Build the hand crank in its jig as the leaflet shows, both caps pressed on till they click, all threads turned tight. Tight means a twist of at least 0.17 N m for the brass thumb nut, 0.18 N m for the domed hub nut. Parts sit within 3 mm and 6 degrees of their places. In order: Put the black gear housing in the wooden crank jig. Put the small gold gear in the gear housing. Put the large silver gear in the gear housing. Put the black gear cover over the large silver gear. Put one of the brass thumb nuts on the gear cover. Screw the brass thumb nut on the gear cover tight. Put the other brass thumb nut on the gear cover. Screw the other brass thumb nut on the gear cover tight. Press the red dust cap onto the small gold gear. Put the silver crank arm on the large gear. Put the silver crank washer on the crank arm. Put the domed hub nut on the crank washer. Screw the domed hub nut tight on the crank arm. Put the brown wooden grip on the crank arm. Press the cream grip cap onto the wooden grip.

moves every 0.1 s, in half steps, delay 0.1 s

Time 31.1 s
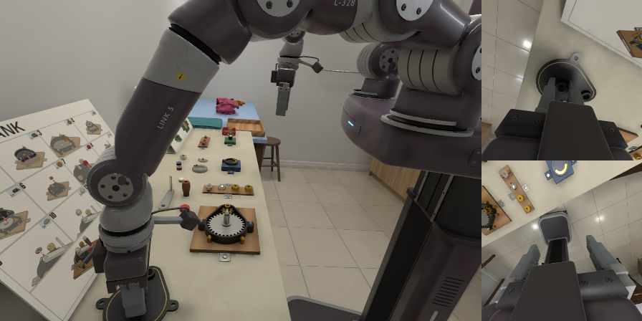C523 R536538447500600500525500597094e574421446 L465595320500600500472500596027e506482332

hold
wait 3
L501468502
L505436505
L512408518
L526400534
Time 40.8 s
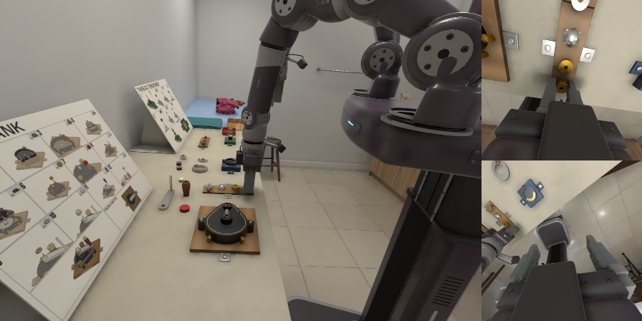C523 R532536476500600500540500592094e572423458 L513594418500600500498500600024e528471403

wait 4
L502498499
hold
hold
L502500499
hold
L502494499
L501468496500498500500
L498438493500494500500
L490418477500472500500
L480412459500446500500
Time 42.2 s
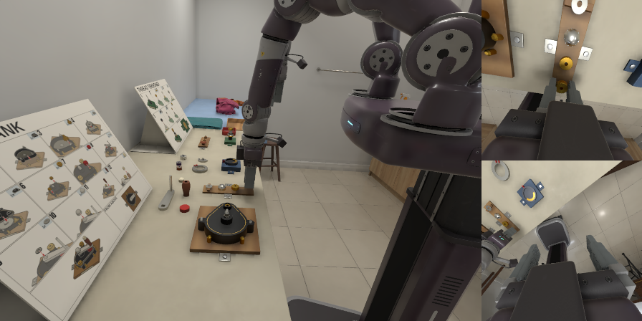C523 R532536476500600500540500592094e572423458 L512586417500600500494500600024e530461399

L470434442500424500500
L464462432501412498500
L461484428501404498500
L461494429500404500500
L461498429498404499500
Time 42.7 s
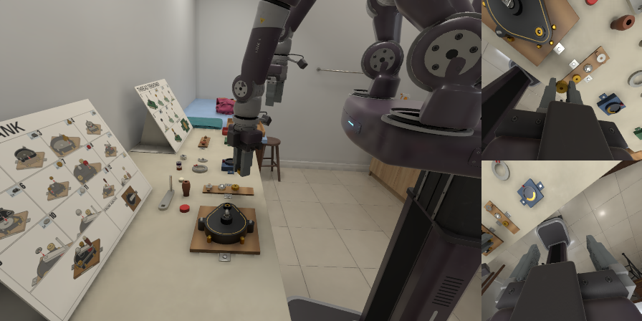C523 R532536476500600500540500592094e572423458 L504574402500600501428500570024e526452386

L463498430498404499500
L463498428499404502500
L461498428499406502500
L461500428500404500500
L461502429500404500500
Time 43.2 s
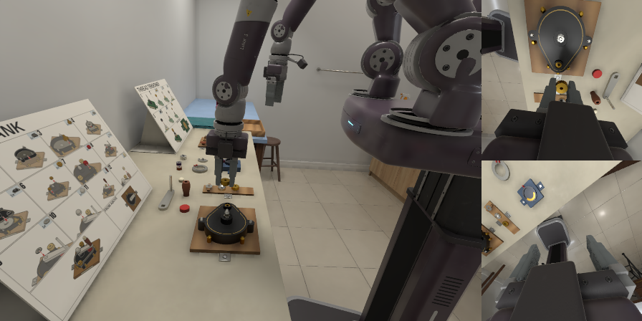C523 R532536476500600500540500592094e572423458 L493574384500600501400500491024e519453373

L461510429499404502500
L464522432498410501500
L472538449498432499500
L484548467500456500500
L494532484499478502500
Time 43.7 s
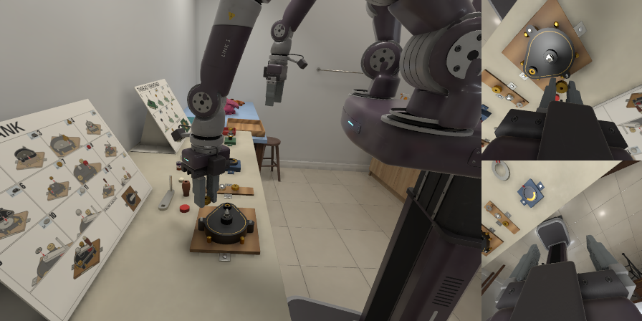C523 R532536476500600500540500591094e572423458 L484580369501600500433501426024e513461363

hold
hold
L502498501
L502500501
L502504501
